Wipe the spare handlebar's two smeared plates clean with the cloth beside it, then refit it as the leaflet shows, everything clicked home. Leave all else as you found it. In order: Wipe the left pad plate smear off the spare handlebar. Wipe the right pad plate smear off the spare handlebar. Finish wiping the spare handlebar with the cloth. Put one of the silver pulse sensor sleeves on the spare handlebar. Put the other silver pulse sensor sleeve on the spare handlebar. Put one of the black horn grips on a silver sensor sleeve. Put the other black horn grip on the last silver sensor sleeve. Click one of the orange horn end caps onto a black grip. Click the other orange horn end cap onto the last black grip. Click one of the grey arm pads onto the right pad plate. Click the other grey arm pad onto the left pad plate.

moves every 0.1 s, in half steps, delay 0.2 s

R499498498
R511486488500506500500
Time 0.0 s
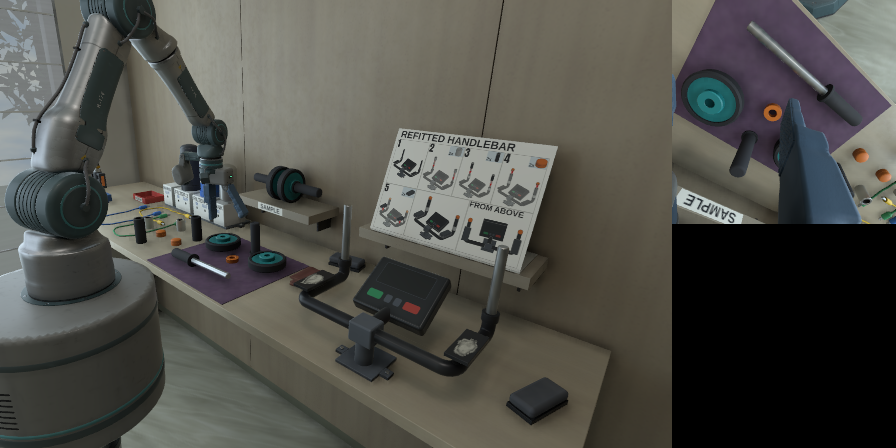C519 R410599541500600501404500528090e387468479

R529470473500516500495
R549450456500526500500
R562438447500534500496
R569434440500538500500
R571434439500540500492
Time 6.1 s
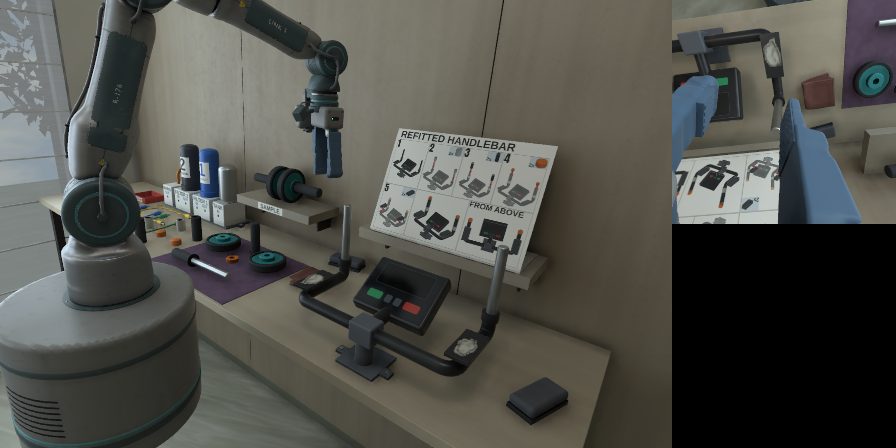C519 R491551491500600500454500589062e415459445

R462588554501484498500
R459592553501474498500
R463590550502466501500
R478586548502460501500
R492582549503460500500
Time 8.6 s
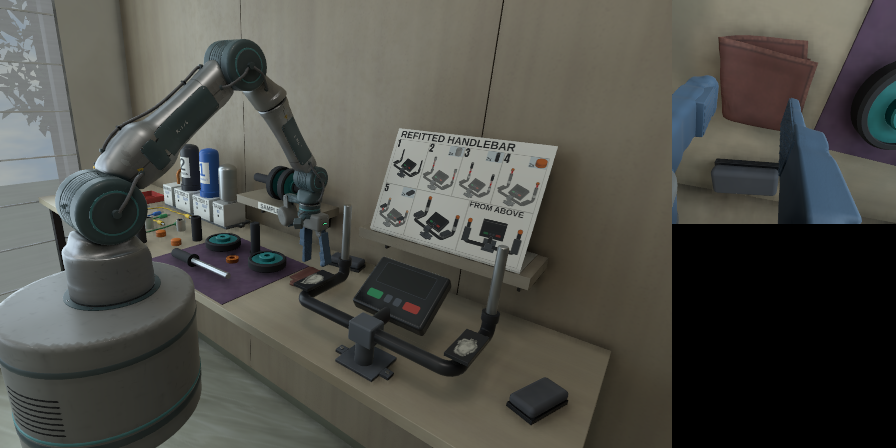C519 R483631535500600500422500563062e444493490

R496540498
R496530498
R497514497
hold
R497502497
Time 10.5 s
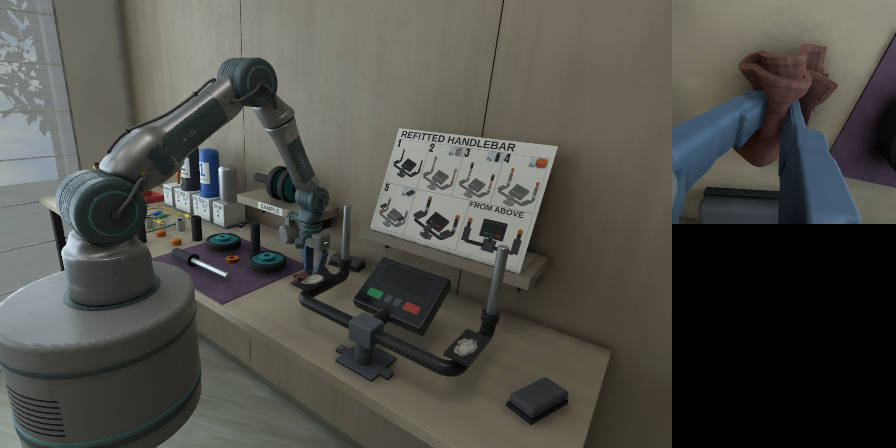C519 R485641533500600501422499563015e448500492

R504502492
hold
hold
hold
hold
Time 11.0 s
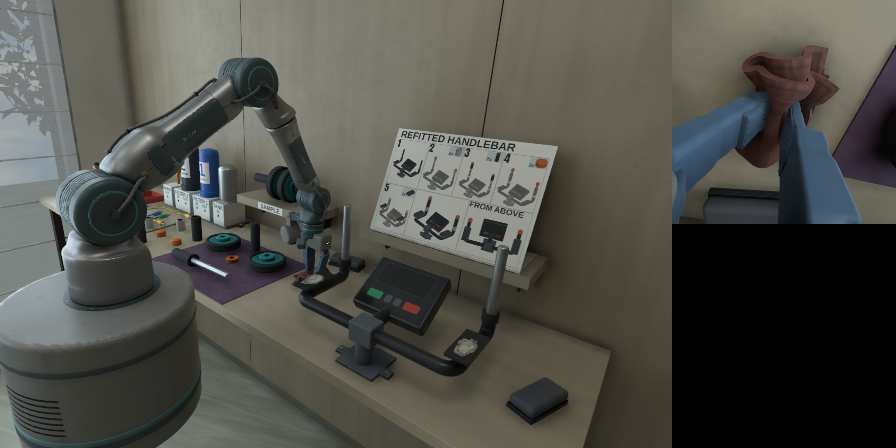C519 R485641533500600501422500563014e448500492

R499470498
R499442496
R494414487
R487406472
R474412449
R463432427498500501500
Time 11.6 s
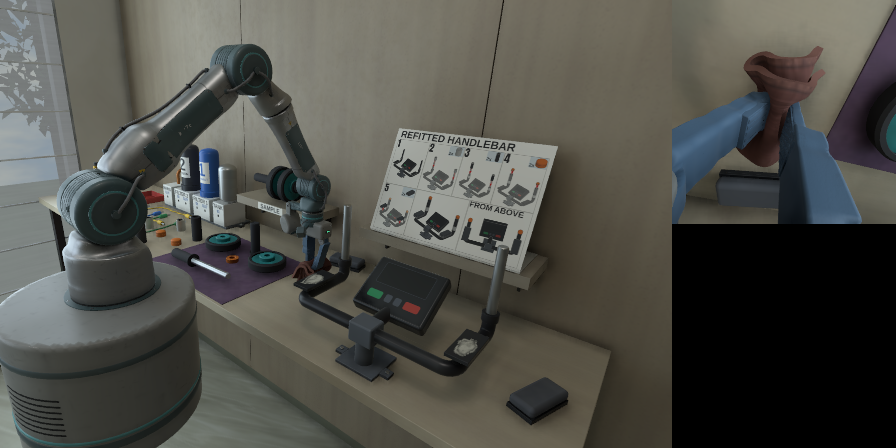C519 R484624529501600501422500563014e443489486

R456448412
R456454409
R455456407
R458454408
R469458409
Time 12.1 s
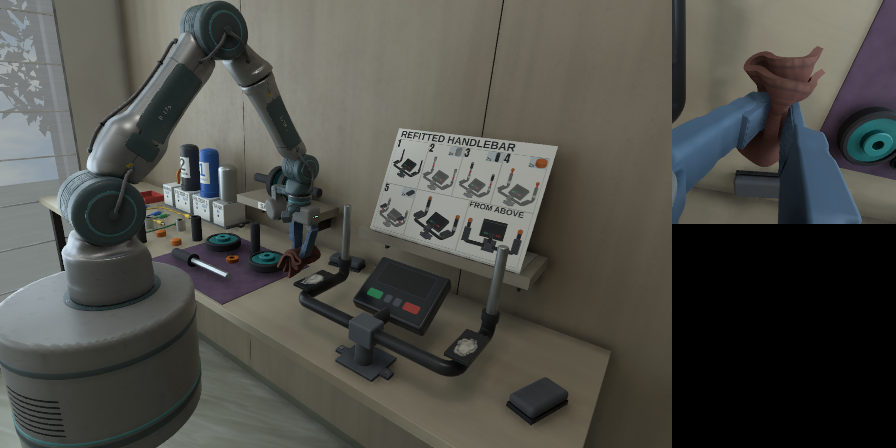C519 R473612507500600501422499563014e433474470

R485462409
R515468408
R541474407
R555480409
R553484416
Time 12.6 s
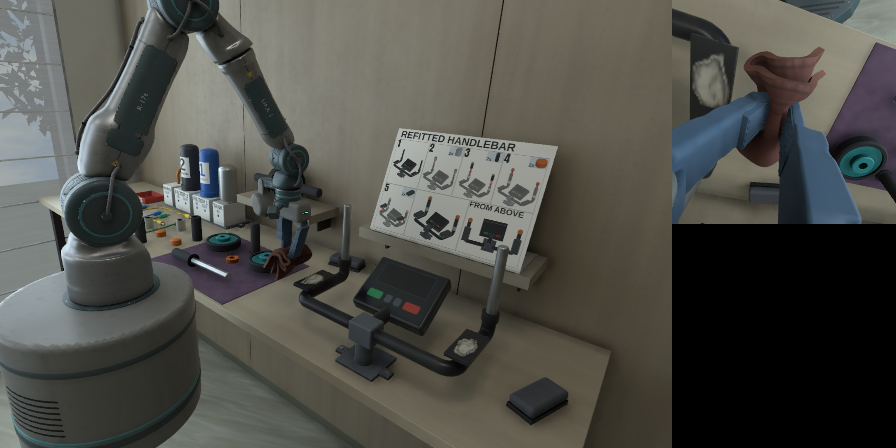C519 R475604484499600501422499563014e427465455

R539502434
R524520457
R512534477
R505534491
R499522496
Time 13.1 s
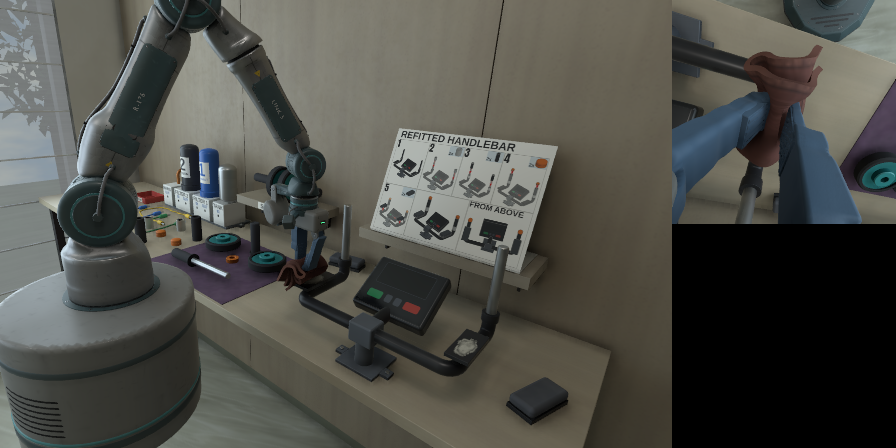C519 R483608472499600500422499563014e433467450

hold
R497498497
R499498498
hold
hold
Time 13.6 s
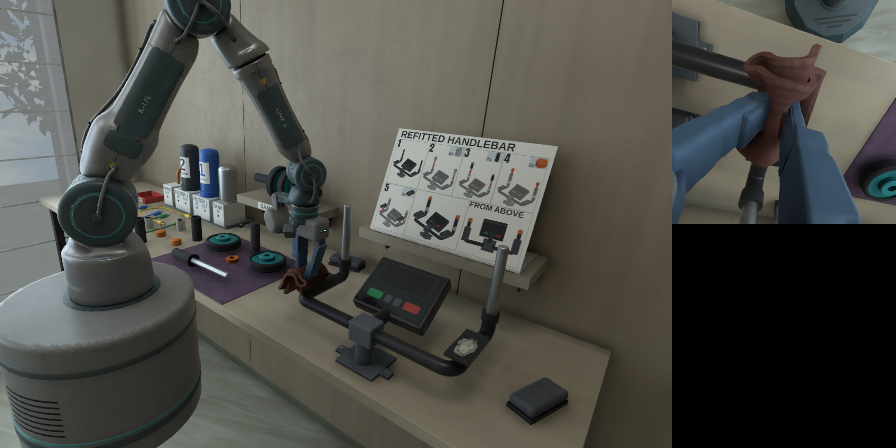C519 R483610472500600500422500563014e435468450

hold
R499500498
R501502502
R509504511
R519504526
R530504540
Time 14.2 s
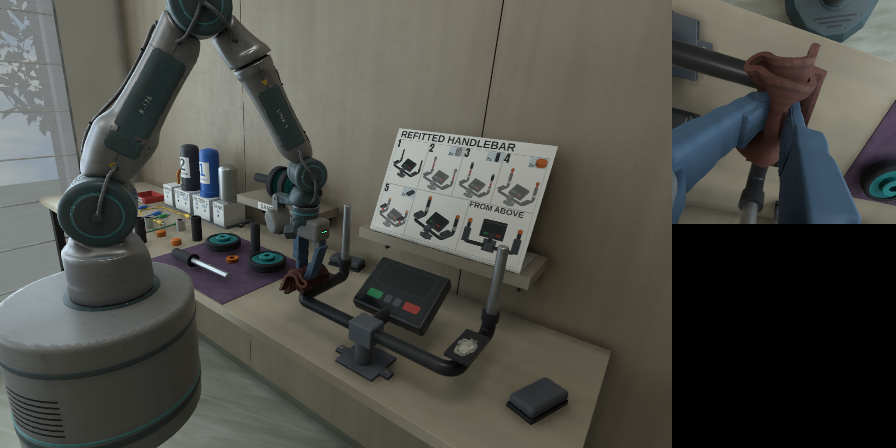C519 R484611473499600500422500563014e436469451

R539504551
R538504546
R528502534
R504502507
R481502480
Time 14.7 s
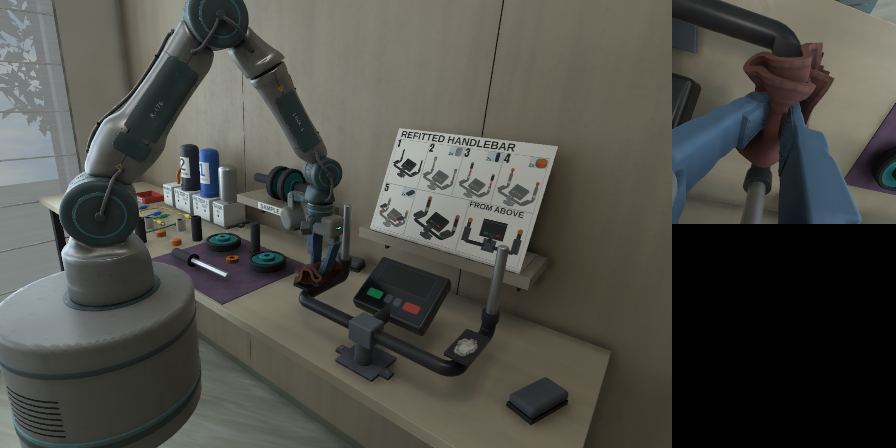C519 R493611484499600500422500563014e442473457

R463502455
R454502444
R457504447
R466504461
R488504489
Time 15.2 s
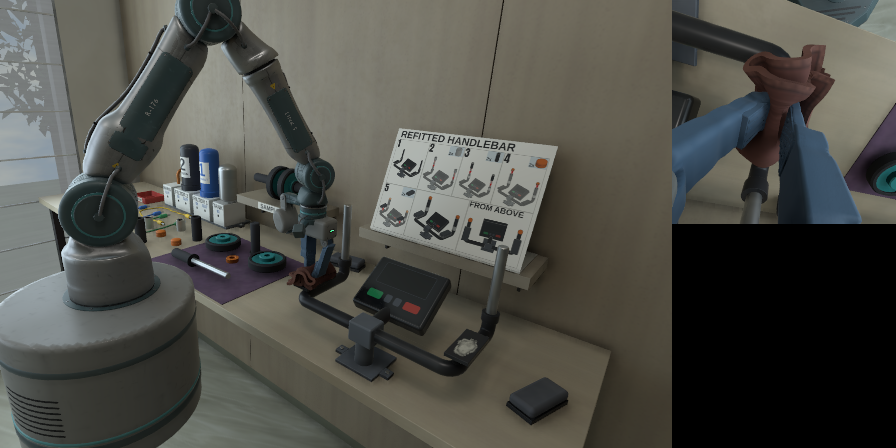C519 R485612474500600501422500563014e438470452

R510504515
R529504538
R539504551
R538506546
R528504534
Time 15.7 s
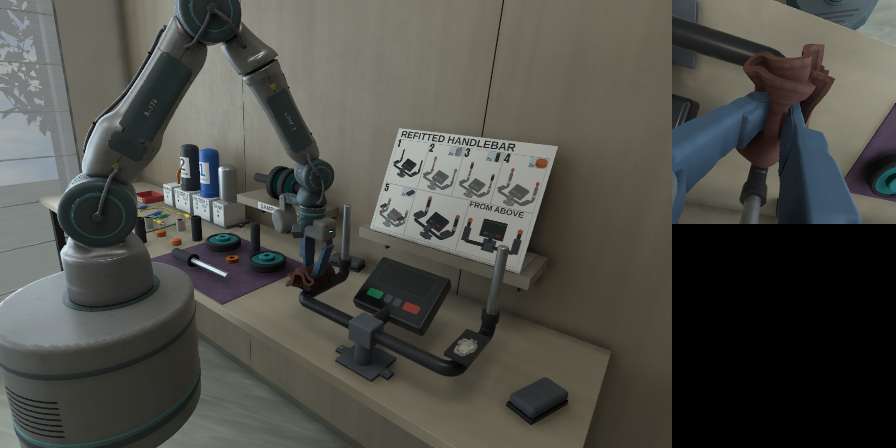C519 R491612481499600500422500563014e440472455

R502504506
R482504481
R462504456
R453504443
R456504446
